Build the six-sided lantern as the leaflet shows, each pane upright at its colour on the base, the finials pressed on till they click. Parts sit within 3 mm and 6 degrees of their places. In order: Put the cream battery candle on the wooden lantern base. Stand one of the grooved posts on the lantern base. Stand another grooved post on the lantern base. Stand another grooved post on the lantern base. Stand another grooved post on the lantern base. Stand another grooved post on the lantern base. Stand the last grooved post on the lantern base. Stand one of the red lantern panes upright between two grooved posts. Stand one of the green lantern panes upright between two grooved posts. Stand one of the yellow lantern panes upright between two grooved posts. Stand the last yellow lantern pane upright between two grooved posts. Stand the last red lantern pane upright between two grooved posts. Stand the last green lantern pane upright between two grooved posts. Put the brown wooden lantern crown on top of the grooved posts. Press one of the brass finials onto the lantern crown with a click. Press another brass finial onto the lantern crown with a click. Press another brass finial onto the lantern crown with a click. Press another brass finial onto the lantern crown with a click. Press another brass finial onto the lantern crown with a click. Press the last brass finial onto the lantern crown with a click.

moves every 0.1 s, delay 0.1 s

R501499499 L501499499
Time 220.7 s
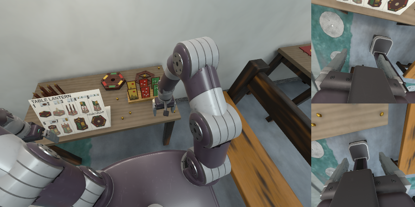C556 R515676349501600499598500520094e526557318 L374659301499600501598500521094e414551276

L504497497
L508493494
L514494490
L520499485
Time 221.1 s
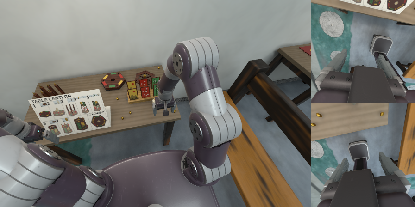C556 R515675349501600499598499520094e526557318 L376658300499600501598500521094e416550275

L518505486
L511510492499500499500
L505510496499500499500
L501505499
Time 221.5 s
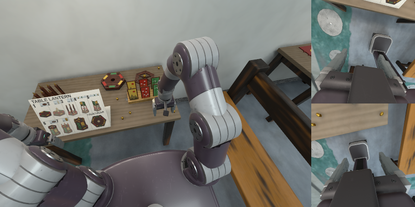C556 R515675349501600499598500520094e526557318 L381661296500600500598500521094e418548273

hold
L501499499
hold
hold
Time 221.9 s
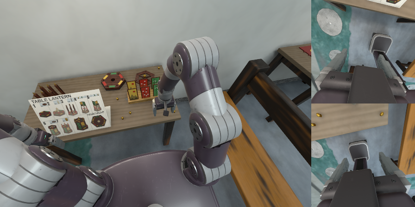C556 R515675349501600499598500520094e526557318 L382662296500600500598500521094e418549273

hold
L502498499
L502498498
hold
hold
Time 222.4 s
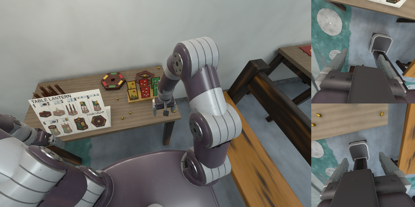C556 R515675349501600499598500520094e526557318 L382661295500600500598500521094e418549273

hold
L501498499
R501495499e500495500 L501494499e500495500
R501487499e500487500 L501487499e500487500
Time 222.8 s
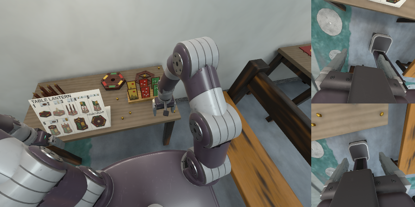C556 R515675349501600499598500520094e526557318 L382661295500600500598500521094e418549273

R501479499e500480500 L501479499e500480500
R501474499e501476498 L501473499e502476499
R501473499e501475497 L501472499e503476499
R501475499e501477498 L502475499e502477499
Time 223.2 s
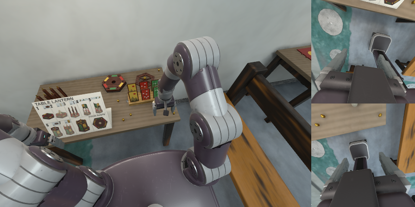C556 R515674349501600499598500520094e526557317 L382660295500600500598500521094e418549273

R501477499e500478500 L502477499e501479500
R501479499e500479501 L501479499e500479500
R501480499e500480501 L501479499e499479501
R501480499e500480501 L501480499e498479501
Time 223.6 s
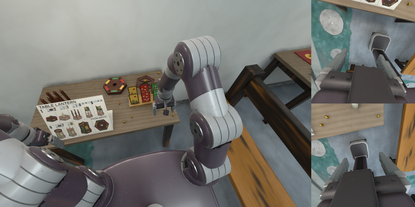C556 R515674349501600499598500520094e527557317 L382660295500600500598500521094e419549272

R501484499e499482504 L501484499e496481502
R502491499e499490504 L501491499e497489502
hold
hold
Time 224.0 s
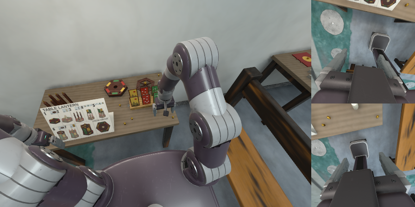C556 R515676349501600499598500520094e526557318 L382662295500600500598500521094e418549273

hold
R501499499
hold
B502502501
B507505503
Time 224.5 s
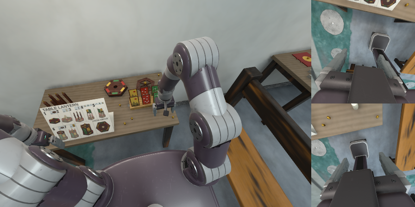C556 R515676349501600499598500520094e526557318 L382661295500600500598500521094e418549273

B513509505
B519513508
B525517510
B531521512
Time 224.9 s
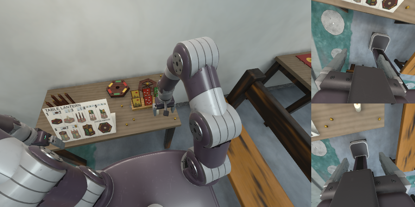C556 R514675350500600499598500520094e525557319 L381661296500600500598500521094e417549274

B536525514
B540529516
B545532518
B549535520
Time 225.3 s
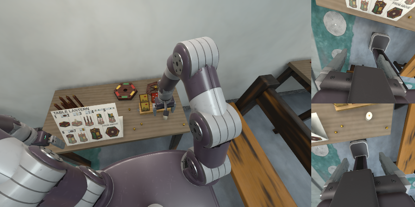C556 R515676349500600499598500520094e525557318 L382661295500600500598500521094e417549273

B552537521
B554539522
B557541523
B559542524
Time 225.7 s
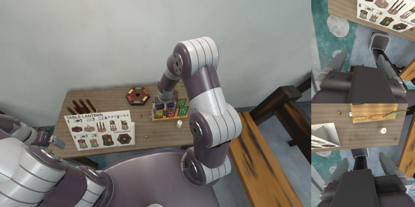C556 R515676349501600499598500520094e526557318 L382661295500600500598500521094e417549273

B559542524
B560543525
B560543525
B559543524
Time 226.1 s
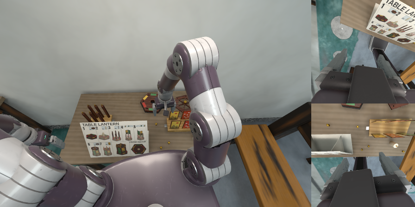C556 R515676349501600499598500520094e526557318 L382661295500600500598500521094e418549273

B558542523
B556540523
B553538522
B550535520
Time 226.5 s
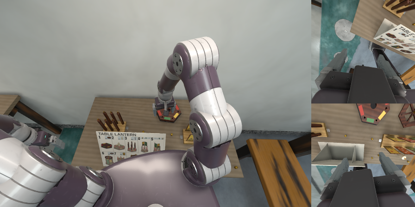C556 R515676349501600499598499520094e527557317 L382661295500600500598500521094e418549273

B547533519
B542530517
B538527515
B533523513
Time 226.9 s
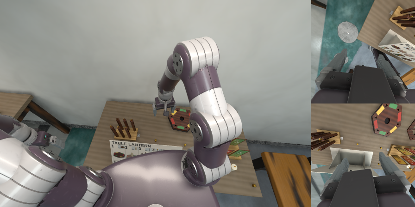C556 R515676349501600499598499520094e527556317 L382661295500600500598500521094e418548272

B528519511
B522515509
B516511507
B510507504
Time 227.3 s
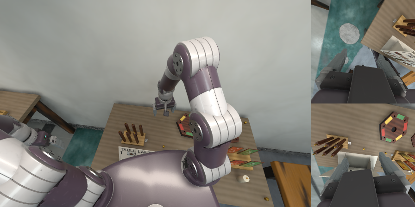C556 R516676349501600499598499520094e528556317 L383661295500600500598500521094e419548272

hold
hold
hold
hold
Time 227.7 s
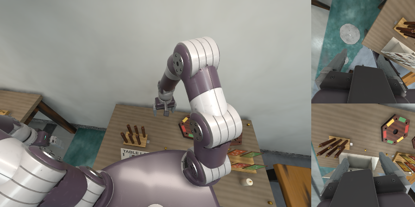C556 R516675349501600499598499520094e527556317 L382661295500600500598500521094e419548272

Re501504495 Le499500501
Re503506491 Le499499501
hold
hold
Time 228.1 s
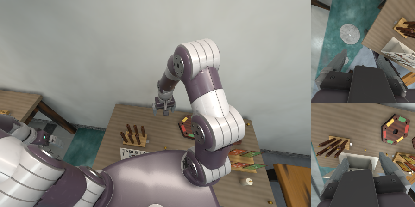C556 R515675349501600499598500520094e527557316 L382660295500600500598500521094e418548273

hold
R510500492500500500466
R520503485
R533508476
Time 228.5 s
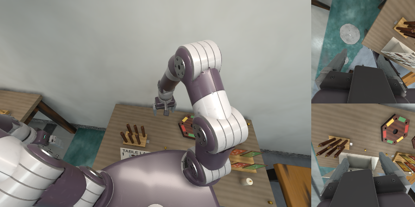C556 R516675348501600499598499520086e528557315 L382660295500600500598500521094e418547273

R542512468
R547514464
R549516463
R549517463
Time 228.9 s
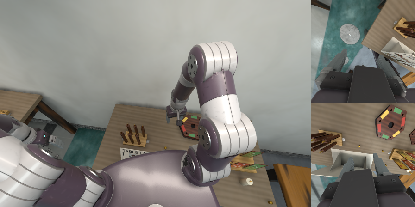C556 R532679336500600499598500520060e536556313 L382660295500600500598500521094e418547273

R549516464
R549516464500500499500
R548517463
R548516464
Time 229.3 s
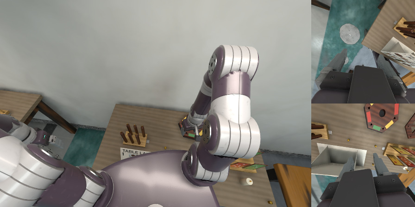C556 R552687321500600499598500520060e551560315 L382660295500600500598500521094e417548273

R550514464
R550513464500500498500
R550514464
R551515465
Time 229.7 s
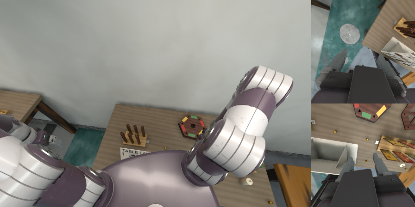C556 R570695306498600501598502520060e568567302 L382660296500600500598500521094e417548274

R551515464
R551515464498500498500
R551515464
R551515465
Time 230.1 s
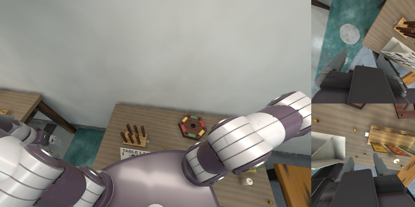C556 R590702291498600501598501520060e585575288 L382660295500600500598500521094e417548274

R551515466
R550515467
R549515470
R538511478
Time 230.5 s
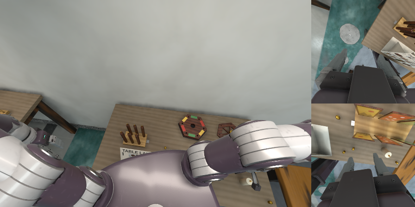C556 R610709277499600501598501520060e603582276 L382660296500600500598500521094e417548274

R526506486
R518503491
R515503493
R516503493
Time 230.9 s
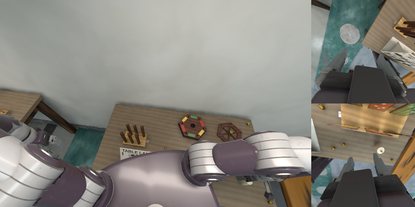C556 R621713270499600501598501520060e613586270 L382660296500600500598500521094e417548274

R515504493
R515504493
R522505493
R538510492e507517493 Le504504498
